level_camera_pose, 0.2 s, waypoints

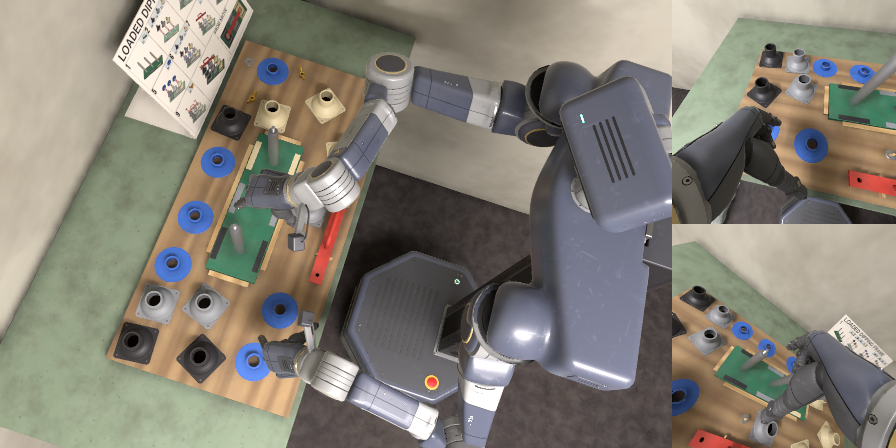R -31 1064 382, 0 100 0, -95 0 30, 72, tips 15 -12 123, 16 105 124, 6 44 75, -10 40 66, -22 39 59. L 19 1224 176, 15 83 54, 94 -29 20, 72, tips 15 12 123, 15 -106 124, 6 -44 75, -10 -40 66, -22 -39 59. Base. Camera 1343, 9 94 32, 100 -10 0
R492766346500600500405500530072t500500500i500500500m500500500r500500500l500500500 L505806294515583554594471520072t500500500i500500500m500500500r500500500l500500500 B500500500

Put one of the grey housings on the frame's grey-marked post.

R495772349497600494406499535062t500510501i500490501r499500501 L497806294512584554594473522060t500490502i500510502
